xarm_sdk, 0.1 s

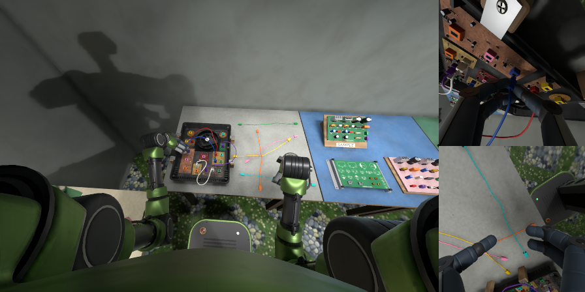R 378 -256 123, 0 1 -100, -89 46 0, 45, tips 0 -32 133, 12 29 134, -12 31 133. L 529 216 64, 15 -58 -80, 83 51 -21, 0, tips 0 10 146, 12 -11 144, -12 1 138. Base. Camera 100 5 802, 52 3 -85, 6 -100 0
right.set_servo_cartesian([377.7, -256.2, 123.2, 180.0, 0.4, -117.2])
right.set_gripper_position(301)
right.move_thumb(0.0, -31.9, 133.4)
right.move_index(11.5, 29.0, 133.7)
right.move_middle(-11.5, 30.7, 133.2)
left.set_servo_cartesian([529.5, 216.3, 63.8, -165.2, 33.8, 129.7])
left.set_gripper_position(0)
left.move_thumb(0.0, 9.8, 146.1)
left.move_index(11.5, -10.9, 144.1)
left.move_middle(-11.5, 1.5, 137.9)
base.move(0.0, 0.0, 0.0)

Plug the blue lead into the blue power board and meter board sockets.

right.set_gripper_position(227)
right.move_thumb(0.0, -23.9, 129.4)
right.move_index(11.5, 23.0, 130.7)
right.move_middle(-11.5, 21.7, 130.2)
left.set_servo_cartesian([530.2, 213.4, 59.0, -165.0, 33.0, 126.9])
left.move_thumb(0.0, -10.0, 137.0)
left.move_index(11.5, 11.2, 132.3)
left.move_middle(-11.5, 4.9, 136.0)
base.move(0.0, -0.1, 0.0)
